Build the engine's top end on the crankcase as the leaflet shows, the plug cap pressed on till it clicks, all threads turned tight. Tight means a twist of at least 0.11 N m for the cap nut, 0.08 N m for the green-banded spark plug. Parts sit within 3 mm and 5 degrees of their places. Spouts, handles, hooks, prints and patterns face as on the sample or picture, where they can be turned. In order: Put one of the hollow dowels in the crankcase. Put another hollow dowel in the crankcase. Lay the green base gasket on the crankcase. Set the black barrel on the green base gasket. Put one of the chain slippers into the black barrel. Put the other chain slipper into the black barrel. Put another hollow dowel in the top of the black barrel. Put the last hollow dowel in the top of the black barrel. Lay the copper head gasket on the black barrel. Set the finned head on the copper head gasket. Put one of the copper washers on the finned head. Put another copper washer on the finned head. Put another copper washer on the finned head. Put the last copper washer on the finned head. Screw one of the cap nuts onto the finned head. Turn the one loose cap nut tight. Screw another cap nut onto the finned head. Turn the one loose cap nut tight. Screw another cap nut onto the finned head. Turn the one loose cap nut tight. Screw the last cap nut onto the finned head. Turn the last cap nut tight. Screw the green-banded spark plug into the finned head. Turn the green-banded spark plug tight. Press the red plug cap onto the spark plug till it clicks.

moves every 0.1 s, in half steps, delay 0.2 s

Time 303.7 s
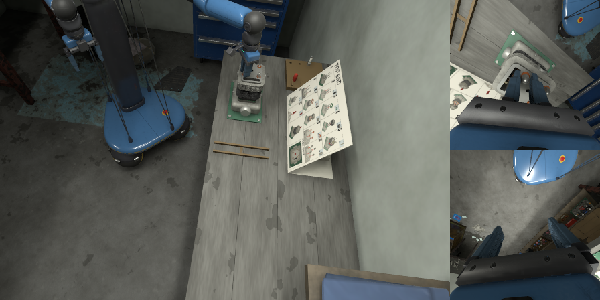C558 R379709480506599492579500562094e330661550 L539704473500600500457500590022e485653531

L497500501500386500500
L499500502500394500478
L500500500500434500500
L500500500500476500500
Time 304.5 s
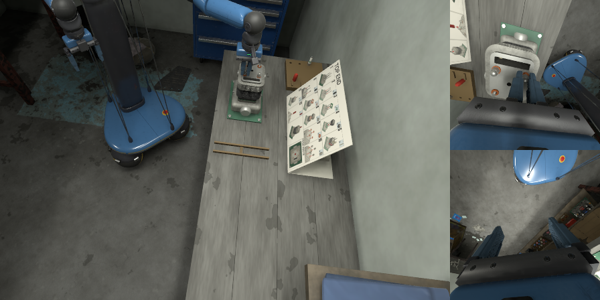C558 R379709480506599492579500562094e330661550 L539704473500600500400500507013e485653531

L500498500500548500500
L500500500500592500500
L500500500500612500500
L500500500500614500500
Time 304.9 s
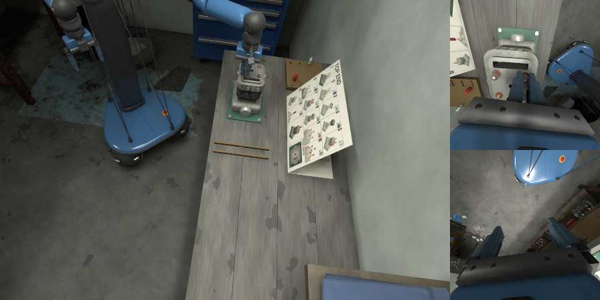C558 R379709480506599492579500562094e330661550 L539704473500600500405500532013e485653531

L500500500500614500500
L500500500500616500500
L500500500500616500500
L500500500500614500500
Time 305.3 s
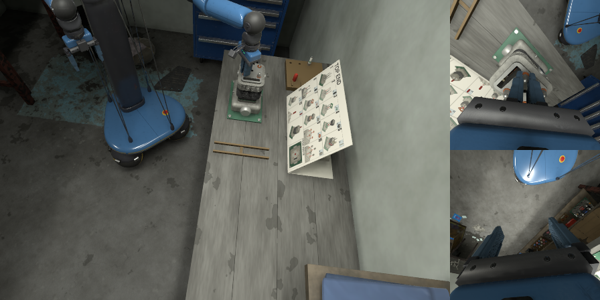C558 R379709480506599492579500562094e330661550 L539704473500600500463500593013e485653531

L500500500500614500500
L500500500500616500500
L500500500500616500500
L500500500502616501500
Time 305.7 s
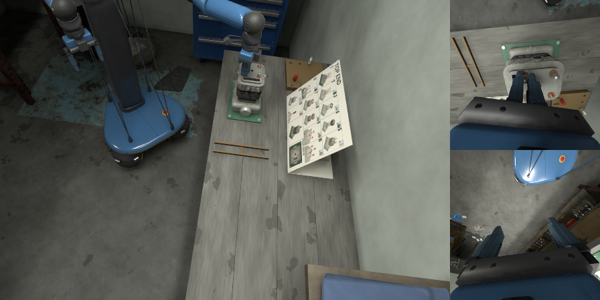C558 R379709480506599492579500562094e330661550 L539704473500600500548500588013e485654531

L500500500502614501500
L500500500500614500500
L500500500500614500500
L500500500500616500500
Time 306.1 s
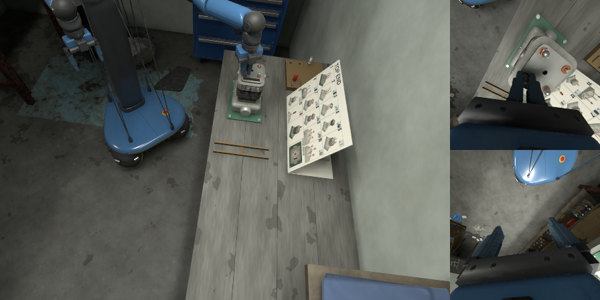C558 R379709480506599492579500562094e330661550 L539704473500600500598500520013e485653531

L500500500500616500500
L500500500500614500500
L500500500500614500500
L500500500500616500500
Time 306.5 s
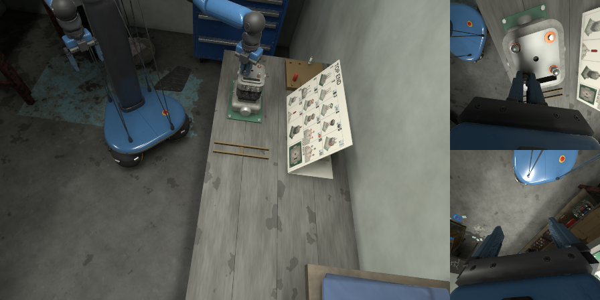C558 R379709480506599492579500562094e330661550 L539704473500600500578500437013e485654531

L500500500500616500500
L500500500500614500500
L500500500500614500500
L500500500500606500510
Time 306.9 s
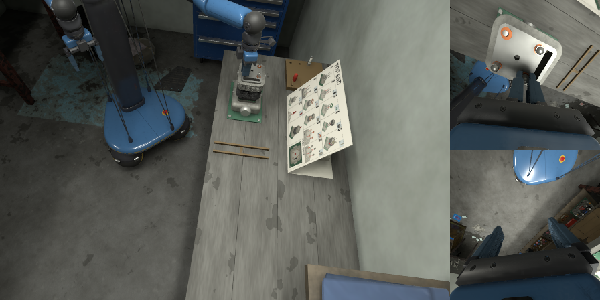C558 R379709480506599492579500562094e330661550 L539705473500600500502500400013e485654531

L500498500500566500509
L500498500500524500500
hold
hold
